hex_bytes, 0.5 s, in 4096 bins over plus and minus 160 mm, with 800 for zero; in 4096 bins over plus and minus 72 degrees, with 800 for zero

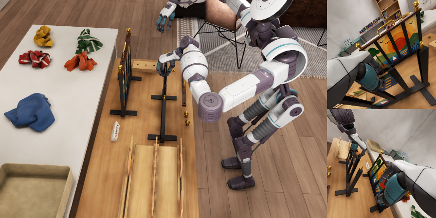R 51 1017 1893, -11 99 -13, -65 -17 -74, 41, tips 21 27 153, 30 88 155, 6 88 154. L 58 1136 1572, -4 100 1, 100 4 -3, 3, tips 21 -46 153, 30 -68 155, 6 -69 155. Base. Camera 1453, 3 67 74, 100 -4 0

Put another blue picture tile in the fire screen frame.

800800800800800800A828008008008008008008008008007E6841D7D800800800FFF800800800800800800800800800800800800
